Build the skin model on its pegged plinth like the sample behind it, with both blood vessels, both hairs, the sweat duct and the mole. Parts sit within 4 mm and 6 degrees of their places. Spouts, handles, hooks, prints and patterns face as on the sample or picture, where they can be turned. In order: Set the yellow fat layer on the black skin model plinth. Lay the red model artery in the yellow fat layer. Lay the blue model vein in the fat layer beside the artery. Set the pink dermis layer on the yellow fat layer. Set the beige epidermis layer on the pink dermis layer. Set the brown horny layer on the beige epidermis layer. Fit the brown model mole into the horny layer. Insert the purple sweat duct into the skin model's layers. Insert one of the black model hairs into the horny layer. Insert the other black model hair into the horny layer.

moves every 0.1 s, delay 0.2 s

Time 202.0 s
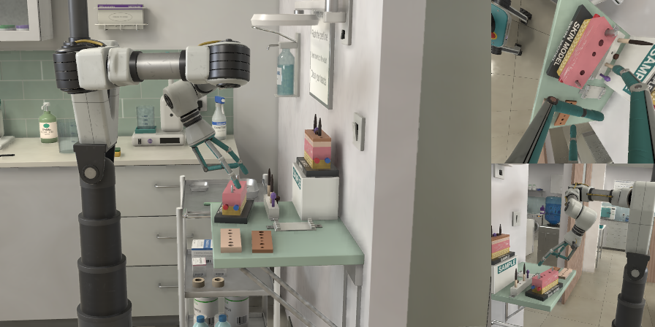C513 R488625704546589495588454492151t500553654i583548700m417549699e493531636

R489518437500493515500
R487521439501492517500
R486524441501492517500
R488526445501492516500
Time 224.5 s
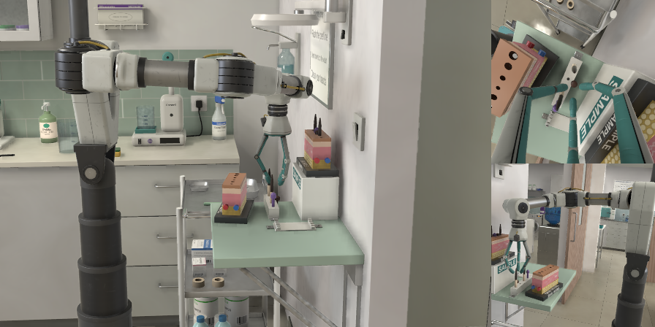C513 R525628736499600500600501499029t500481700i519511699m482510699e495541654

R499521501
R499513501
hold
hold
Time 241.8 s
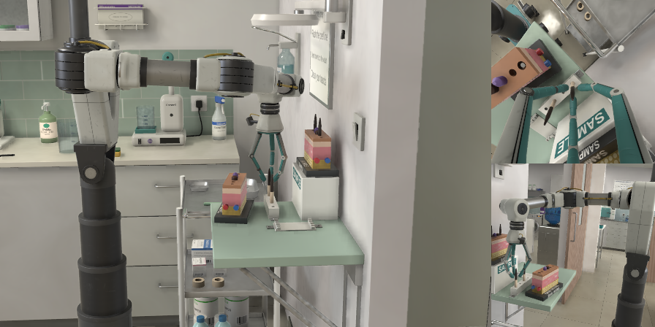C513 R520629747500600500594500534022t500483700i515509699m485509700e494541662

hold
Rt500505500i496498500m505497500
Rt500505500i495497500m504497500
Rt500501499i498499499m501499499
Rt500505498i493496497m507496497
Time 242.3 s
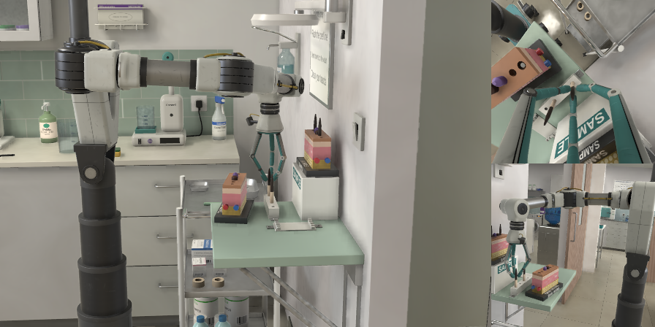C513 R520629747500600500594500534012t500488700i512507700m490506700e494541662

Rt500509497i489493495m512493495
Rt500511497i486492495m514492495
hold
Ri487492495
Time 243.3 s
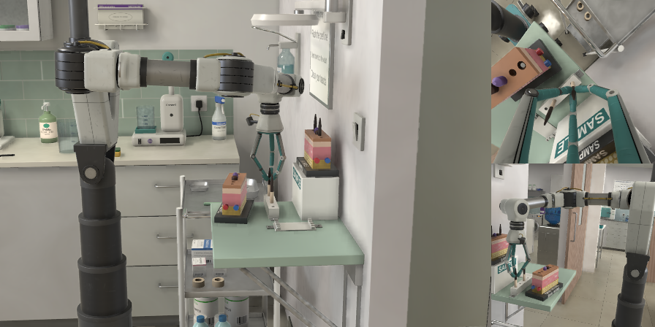C513 R520629747500600500594500534005t500492699i509505699m493504699e494541662

R493459492
R487453483
R476451477
R465451476
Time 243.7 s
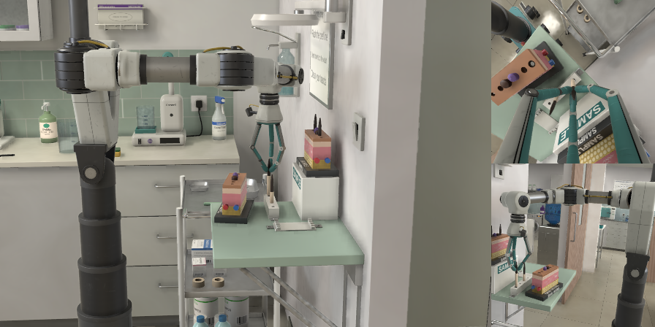C513 R519620746500600500594500534005t500492699i509505699m493504699e494536661

R454457482
R449466488
R453479493499500501500e497484488
R464490496
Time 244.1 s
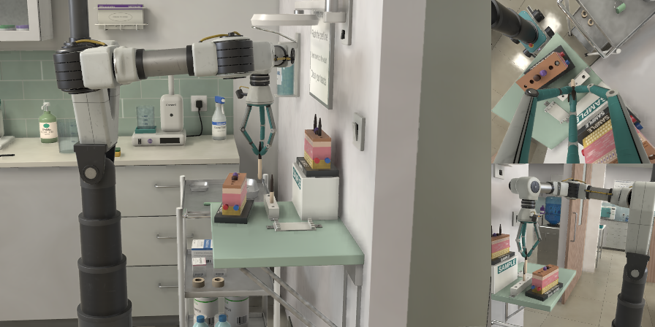C513 R510605738501600501594499534005t500492699i509505699m493504699e494527650

R478497498
hold
hold
R498500501
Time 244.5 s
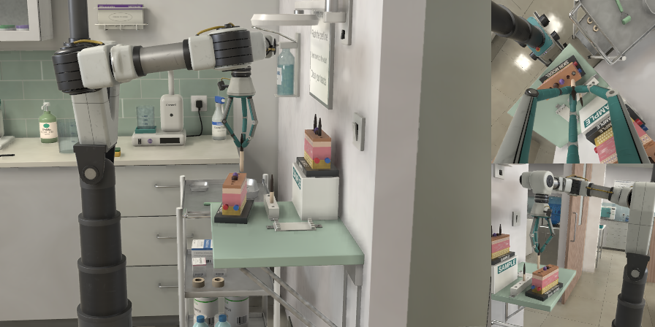C513 R498600736501600500594499534005t500492699i509505699m493504699e493523647

Rm513494494
hold
hold
R496501499501500500500
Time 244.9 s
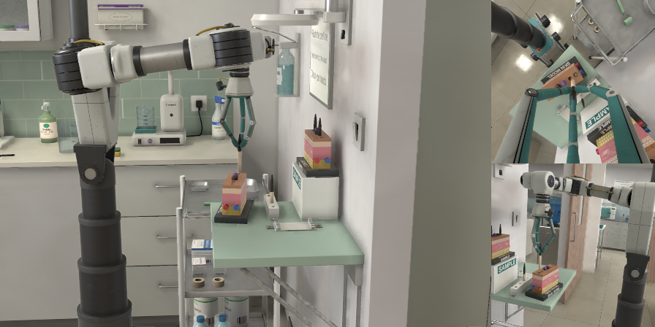C513 R497600736500600500594500534005t500492699i509505699m493504699e493523647

R492502497502500499500
R491505496
R491506496
R494508498501500499500
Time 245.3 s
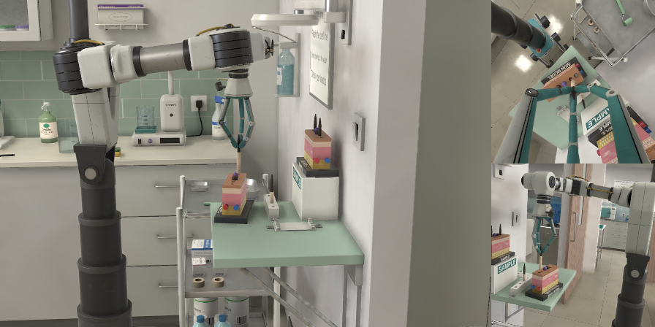C513 R496600735500600501594499534005t500492699i509505699m493504699e493523646

R496510500
R498515501
R499520501
R499524502
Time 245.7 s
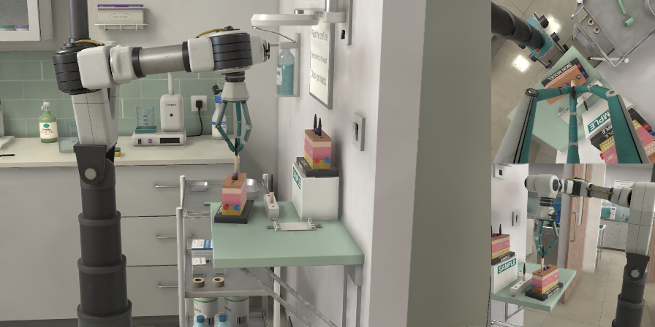C513 R494603734501600502594498534005t500492699i509505699m493504699e493525644

R499525502
R499525502
R499524501
R499520501
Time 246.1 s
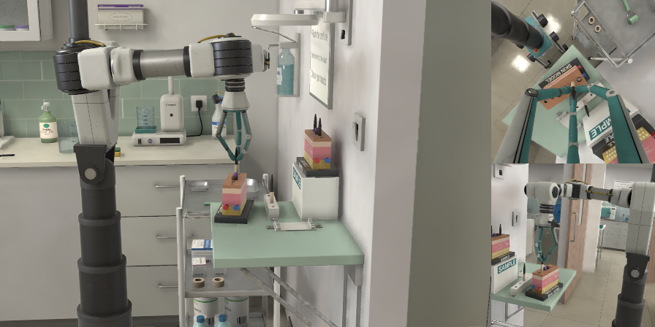C513 R494611734501600502594498534005t500492699i509505699m493504699e494528644

R499515501
R499509501
R499504501
hold
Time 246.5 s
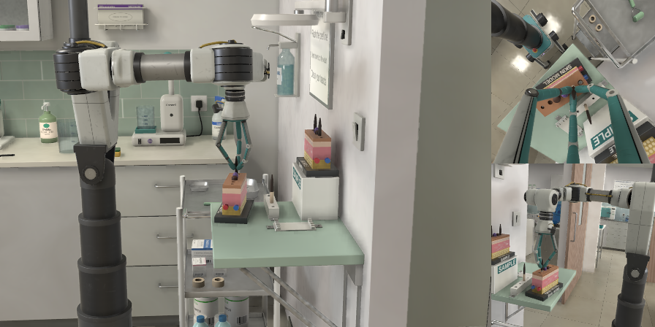C513 R494617734501600502594498534005t500492699i509505699m493504699e494532645

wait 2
Rt500505498i493496497m506497497
Rt500499500i500500501m500500501
Ri501500500m499500500
Rt500498500i501501500m499501500
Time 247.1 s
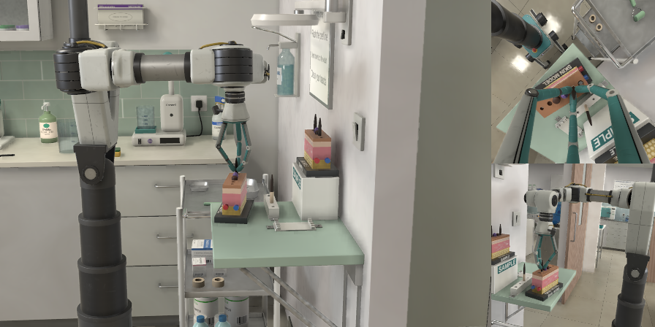C513 R494618734501600502594498534005t500492699i509505699m493504699e494533645

Rt500498500i502501499m499501499
Rt500497500i502501500m498501500
Rt500496500i503502500m496502500
Rt500496500i502501500
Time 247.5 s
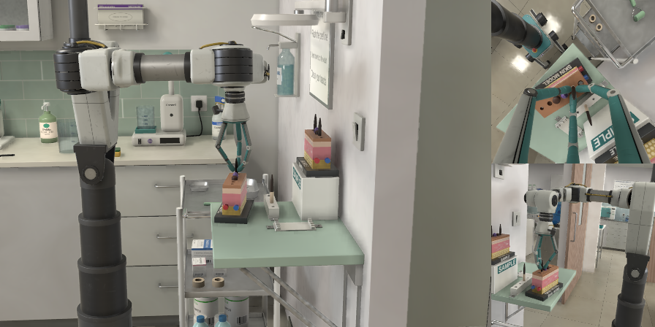C513 R494618734501600502594498534010t500489699i511507699m491505699e494533645

Ri502501500m497502500
hold
hold
hold
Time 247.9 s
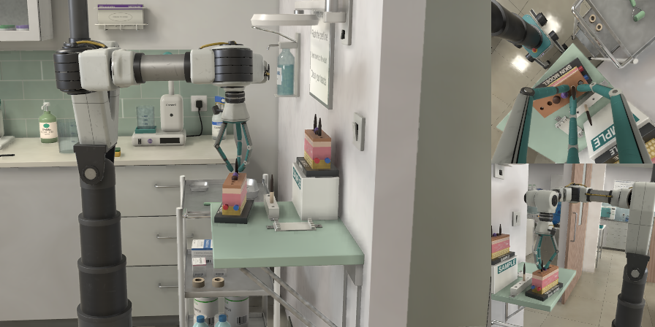C513 R494618734501600502594498534019t500484699i514508699m487508699e494533645

R499492501t500498500i501500500m499501500
R499485501
R499475502
R500470501
R508473499
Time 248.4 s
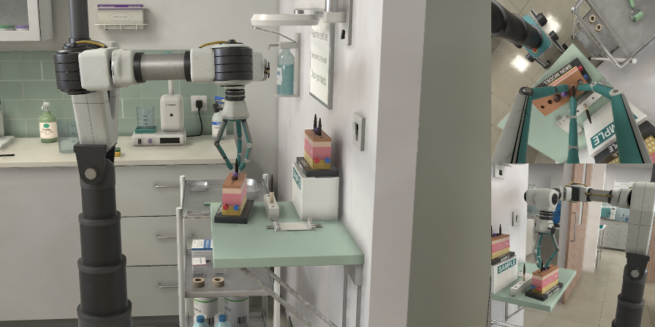C513 R494616734501600502594498534022t500483699i515508699m486509699e494532644

R519480496500502500500
R531494492499509500500
R541507489499520501500
R548520487499533501500
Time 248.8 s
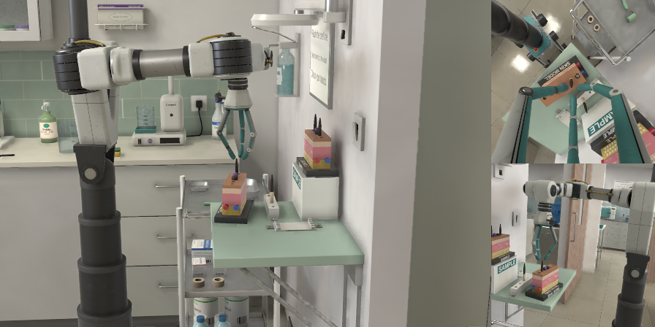C513 R496608734501600502594498534022t500482699i515508699m485509699e494528644

R552528487499543501500
R547533488499542501500
R538535491499534500500
R523534494499521500500
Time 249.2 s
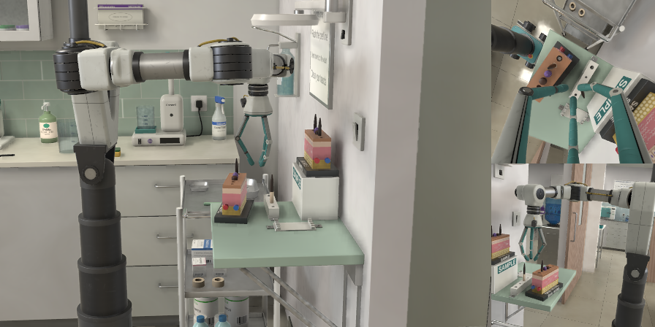C513 R511613730500600501600500505022t500482699i515508699m485509699e494531642

R511531497
R504525500
R500519501
R499512501
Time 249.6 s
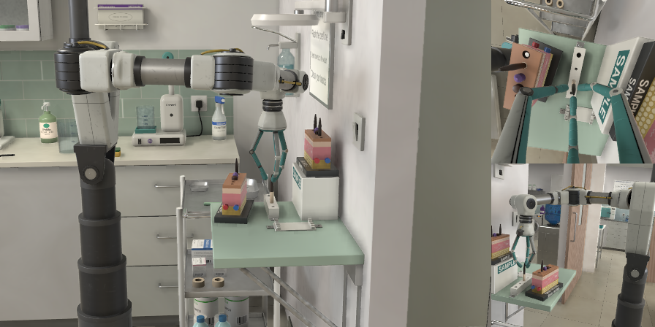C513 R521624727499600500597501475022t500482699i515508699m485509699e494537644

Re500501500
hold
hold
hold
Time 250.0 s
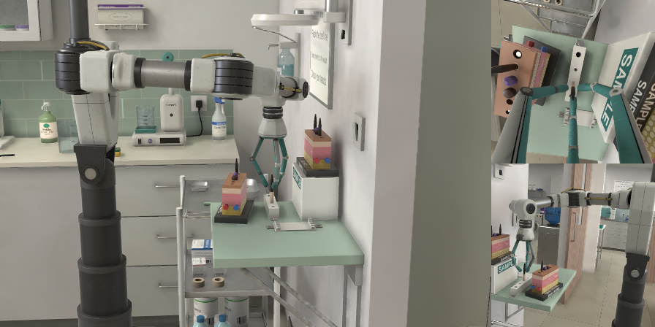C513 R521629727500600500597500474022t500482699i515508699m485509699e494540644

hold
Rt500504500i496498500m503498500
hold
Ri496498500m503498500
Rt500504500i496498500m503498500
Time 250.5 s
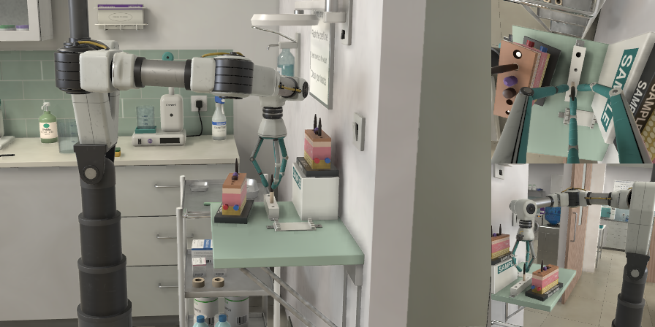C513 R521629727500600500597500475018t500485699i513507699m487508699e494539644

Ri496498500m503498500
Rt500504500m503498500
Rt500501500i498499499
Rt500504498i493496497m506496497
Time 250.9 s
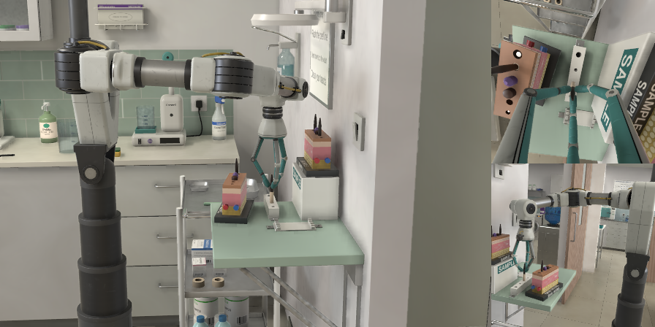C513 R521629727500600500597500475009t500489699i509505700m490506699e494539644

Rt500508497i488493495m512493495
Rt500509496i487493494m513493494
Ri488493495m512493495
hold
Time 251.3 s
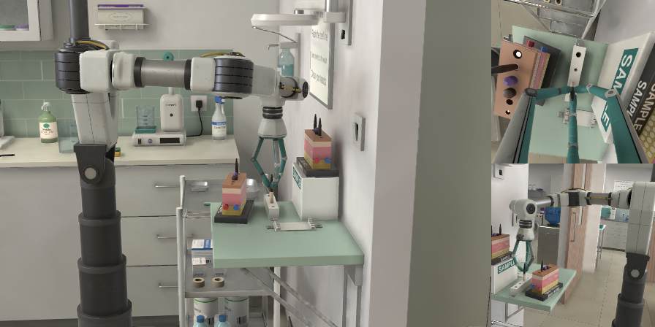C513 R521629727500600500597500475006t500490698i507504699m492505699e494539644

hold
R499493501
R499487501
R499480502
R498476502
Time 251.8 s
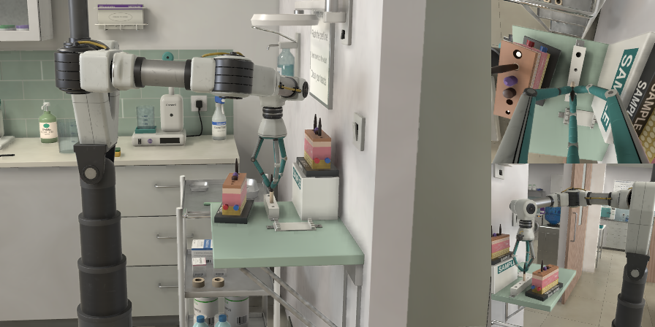C513 R521629727500600500597500475005t500490698i507504699m492505699e494539644

R495472500
R491469498
R481463494
R471458492
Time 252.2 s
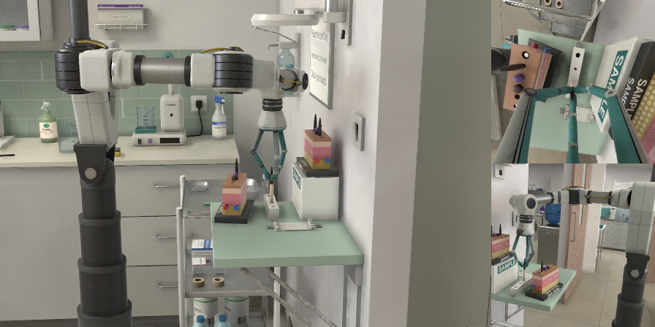C513 R521622727500600500597500475005t500490698i507504699m492505699e494536644

R461455489
R456456486
R453463484
R453471484
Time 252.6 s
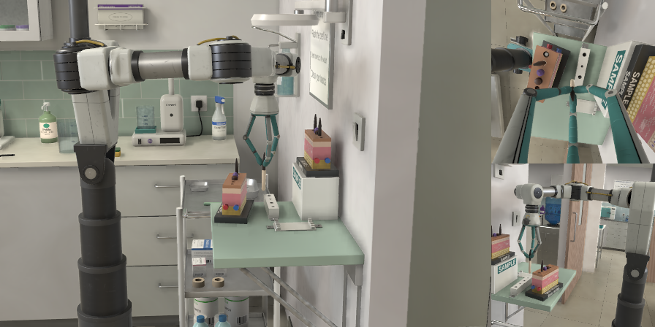C513 R514610725500600500597500475005t500491698i507504699m492505699e493529638

R460483487e493487480
R469493491
R481499496
R490501499
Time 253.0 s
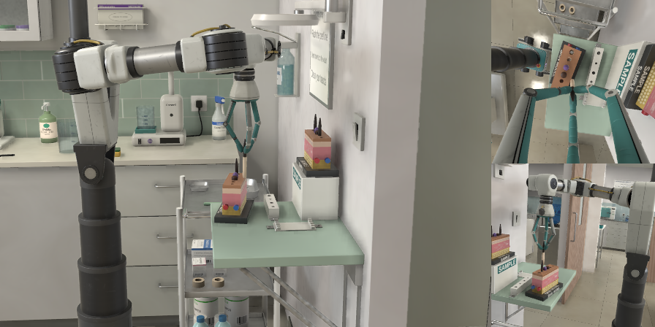C513 R500600719501600500597499475005t500491698i507504699m492505699e491523631

hold
hold
hold
R495501500
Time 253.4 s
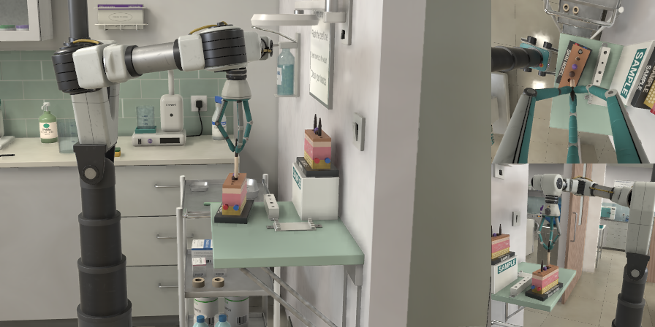C513 R495600718500600500597500475005t500491698i507504699m492505699e490522629

R492503499499500499500
R491506499
R492507499498500498500
R494509501
R496510501
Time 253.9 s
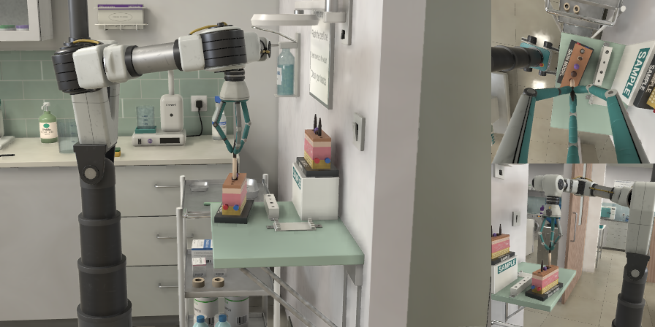C513 R494601717501600500597499475005t500491698i507504699m492505699e490522629

R498515501
R499520501
R499524502
R499525502
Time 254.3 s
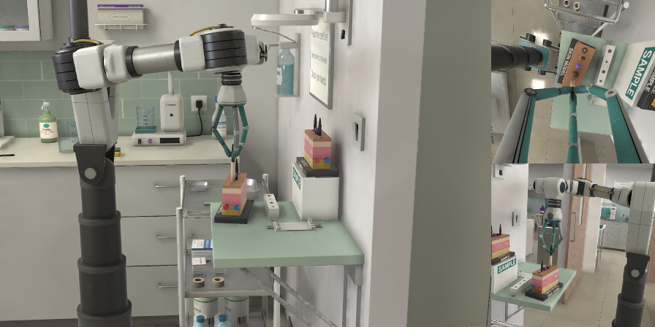C513 R493604717502600498597498474005t500491698i507504699m492505699e490523630

R499525502
R499523501
R499519501
R499515501
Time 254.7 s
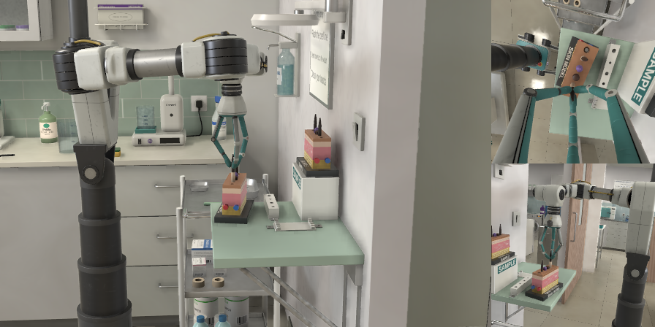C513 R493612717502600498597498475005t500491698i507504699m492505699e491528630

hold
hold
hold
hold
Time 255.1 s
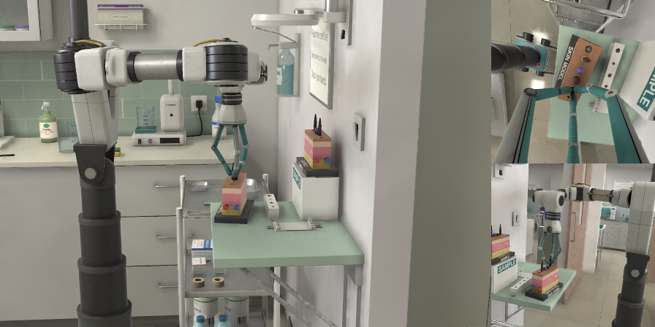C513 R493618717502600498597498475005t500491698i507504699m492505699e491531631

Rt500506498i491496496m509494496
Rt500502500i497498499m503498499
Rt500499500i501500500m499500500
Rt500499500i501501500m499501500
Rt500498500i502501500m499501500
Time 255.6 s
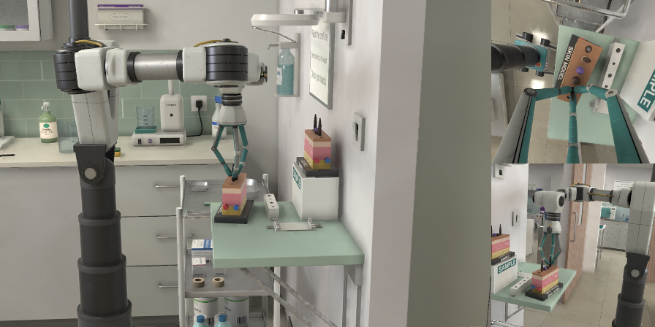C513 R493618717502600498597498475006t500490698i507504699m491505699e491531631

Rt500498500i502501500m498501500
Rt500498500m498501500
Rt500498500i504502500m498501500
Ri504502500m498501500
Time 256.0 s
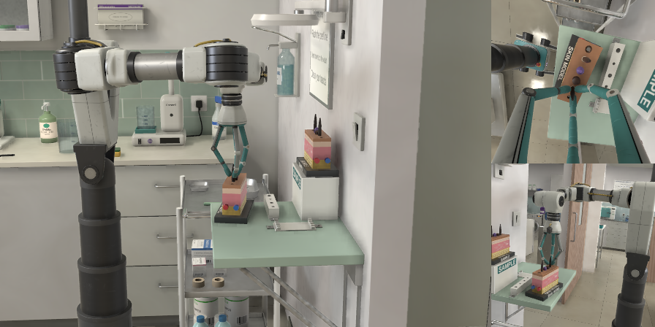C513 R493618717502600498597498475011t500488698i509505699m489506699e491531631

Rt500498501
Rt500498501m498501501
hold
hold
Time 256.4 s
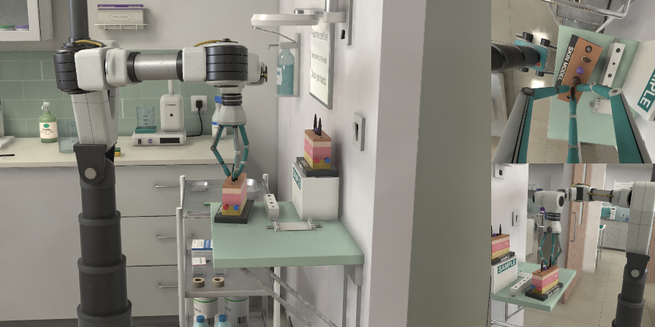C513 R493618717502600498597498475019t500484699i514508699m486508699e491531631

R499492501t500494500i505503501m495503500
R499483501t500488500i510506501m490506500
R499469499t500486500i512508500m488507500
R498458493500500499500
R497453478501500496500
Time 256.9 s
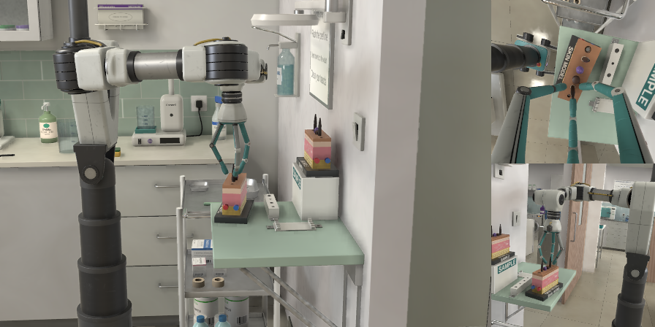C513 R493615717502600498597498475036t500475699i521512700m479512700e491530631

R495454461503500492500e477472450
R493459446504500488500i501500500e467475434
R492463439505500486500e458480425
R492469437505500486500e451486425
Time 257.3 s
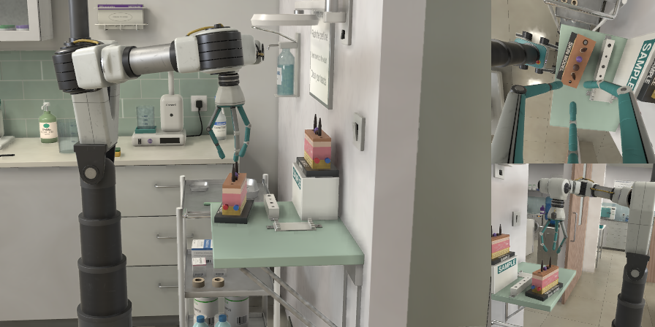C513 R493601709507600500596493474050t500469700i527516699m473515700e488523623

R494474440504500487500
R495483451502500491500
R496490464501500495500
R498495480
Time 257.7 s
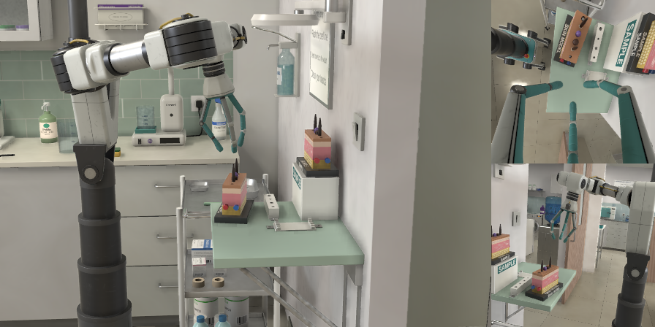C513 R492592689522597507594480474050t500469699i527516699m473515700e475517599

R499498492
hold
hold
hold
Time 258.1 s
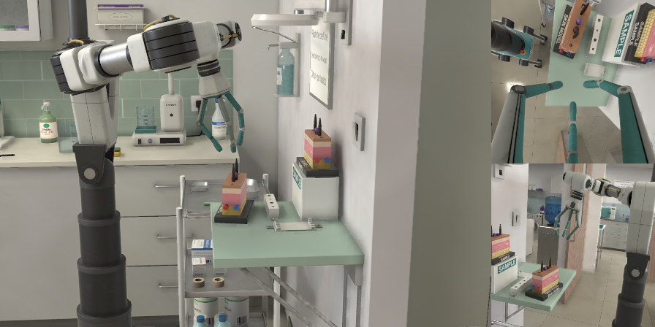C513 R492590682525597508594478474050t500469699i527516699m473515700e466517589

hold
hold
hold
hold
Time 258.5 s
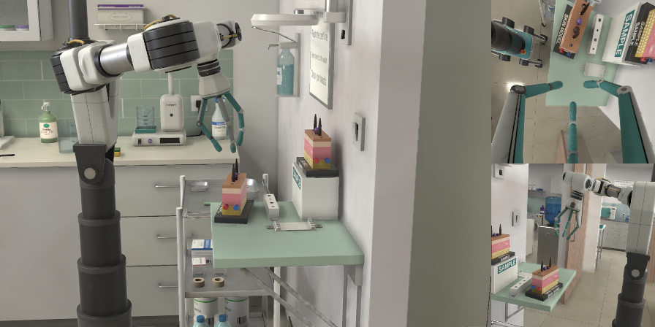C513 R492590682525597507594478474050t500469699i527516699m473515700e466517589

hold
hold
hold
hold
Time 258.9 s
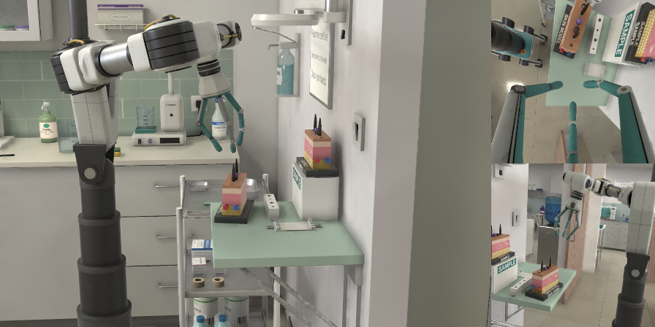C513 R492590682525597507594478474050t500469699i527516699m473515700e466517589

hold
hold
hold
hold
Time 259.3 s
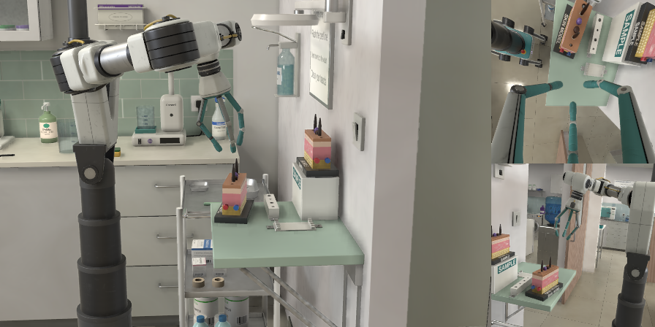C513 R492590682525597507594478474050t500469699i527516699m473515700e466517589

done
